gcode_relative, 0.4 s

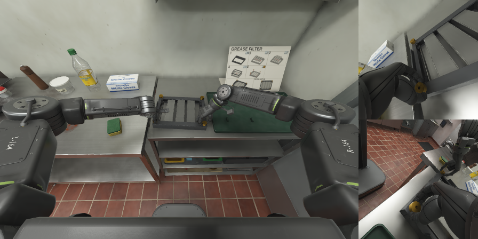R 537 -140 55, 1 -11 -99, -16 98 -11, 22, tips 13 21 104, 20 57 105, 5 56 105, -8 34 55, -18 33 50. L 554 135 55, -10 -3 -99, -96 -24 11, 24, tips 12 -22 105, 20 -56 105, 5 -60 105, -8 -34 56, -18 -33 50. Base. Head 0 50. Camera 132 -1 577, 63 0 -77, 0 -100 0

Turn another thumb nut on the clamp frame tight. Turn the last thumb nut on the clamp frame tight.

T1 G91 G1 X0.3 Y-0.1 Z-2.0 A-0.4 B0.1 C-16.2 S5.8
T1 M100 (thumb) 0.8 5.7 -1.0
T1 M100 (index) -0.1 -1.9 -0.5
T1 M100 (middle) 0.0 -2.2 -0.6
T1 M100 (ring) -0.2 0.0 -2.4
T1 M100 (little) 0.6 -0.2 -2.4
T2 G91 G1 X-0.5 Y-0.9 Z-1.2 A-0.2 B0.2 C-16.3 S5.7
T2 M100 (thumb) 1.3 -11.1 -2.9
T2 M100 (index) -0.8 3.6 -0.8
T2 M100 (middle) 0.0 7.0 -2.0
T2 M100 (ring) 0.0 0.0 -3.3
T2 M100 (little) 0.2 0.0 -2.5
